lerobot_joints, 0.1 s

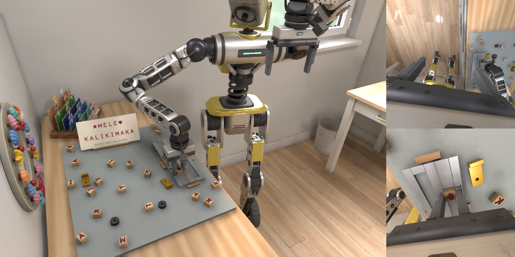R joints 22 65 -42 113 -117 89 21, 335 -329 47, -8 -3 -100, 29 -96 0, 25. L joints 136 0 -113 59 -40 98 -127, 442 -14 475, 0 0 -100, 0 -100 0, 110. Torso joints 485. Base. Camera 1157 -405 766, -83 13 -54, 15 99 0
{"right_j1.pos": 21.6, "right_j2.pos": 64.6, "right_j3.pos": -41.6, "right_j4.pos": 112.7, "right_j5.pos": -117.0, "right_j6.pos": 88.5, "right_j7.pos": 20.8, "right_grip.pos": 23, "left_j1.pos": 136.5, "left_j2.pos": 0.1, "left_j3.pos": -113.3, "left_j4.pos": 59.3, "left_j5.pos": -39.7, "left_j6.pos": 97.8, "left_j7.pos": -127.2, "left_grip.pos": 100, "t1.pos": 485.0, "forward.pos": 0.0, "left.pos": 0.0, "turn_left.pos": 0.0}

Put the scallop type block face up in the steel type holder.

{"right_j1.pos": 21.8, "right_j2.pos": 64.1, "right_j3.pos": -41.7, "right_j4.pos": 112.2, "right_j5.pos": -117.3, "right_j6.pos": 88.5, "right_j7.pos": 20.6, "right_grip.pos": 0, "left_j1.pos": 136.5, "left_j2.pos": 0.0, "left_j3.pos": -113.3, "left_j4.pos": 59.2, "left_j5.pos": -39.8, "left_j6.pos": 97.8, "left_j7.pos": -127.2, "left_grip.pos": 100, "t1.pos": 485.0, "forward.pos": 0.0, "left.pos": 0.0, "turn_left.pos": 0.0}
